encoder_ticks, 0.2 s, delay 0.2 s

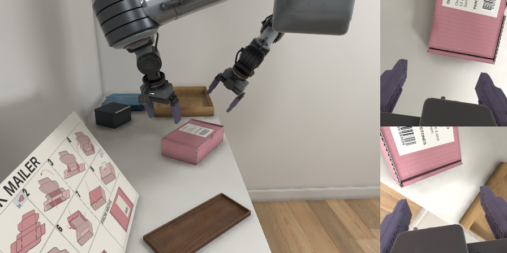R joints 40 46 -99 134 1 -89 9, 305 -118 170, 54 -3 -84, 84 -5 54, 94. L joints 65 46 -89 108 -62 -10 51, 407 130 171, -2 -34 -94, -100 6 0, 94. Torso joints 666. Base. Camera -82 937 535, 40 -83 -39, -90 -44 1
2498,2576,916,3572,2054,1038,2149,94,2787,2568,1037,3271,1342,1936,2633,94,666,0,0,2048

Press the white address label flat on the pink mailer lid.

2503,2575,910,3571,2050,1037,2157,94,2784,2568,1038,3270,1344,1937,2632,94,666,0,0,2048
